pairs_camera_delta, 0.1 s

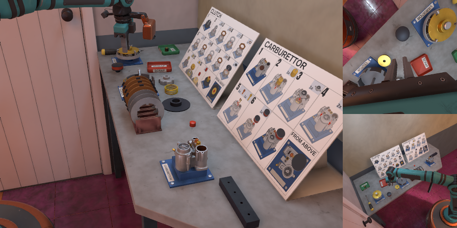R -189 -275 1385, 0 77 63, 21 -62 76, 17. Camera 581, 0 -87 -50

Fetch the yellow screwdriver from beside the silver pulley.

position x=-26 y=-27 z=+60 rotation rx=+1.4 ry=-5.4 rz=-3.6
